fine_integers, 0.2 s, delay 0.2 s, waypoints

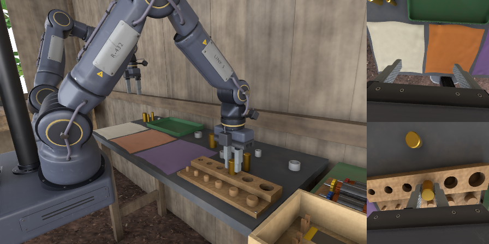R 451 -368 54, 0 0 -100, 0 -100 0, 26. L 478 322 233, 0 0 -100, 0 -100 0, 110. Base. Camera -17 -752 359, 58 77 -26, 79 -62 -6
45134,-36814,5423,-31411,8,17,2574,47783,32155,23306,-31412,-4,26,11000,0,0,0

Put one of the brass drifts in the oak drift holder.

45123,-36845,5430,-31414,-1,15,4180,47801,32115,23324,-31412,-4,11,11000,-1,-1,0
